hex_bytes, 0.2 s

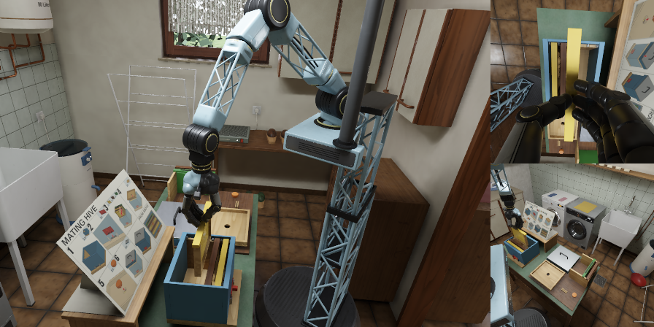R -110 628 849, 0 100 0, -100 0 6, 0, tips 0 -12 176, 30 11 178, 0 11 178, -30 11 178. Camera 1012, 2 45 89, 100 -6 0

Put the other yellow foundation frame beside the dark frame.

80280096181180A801FFF800800800800800800800800800800800800
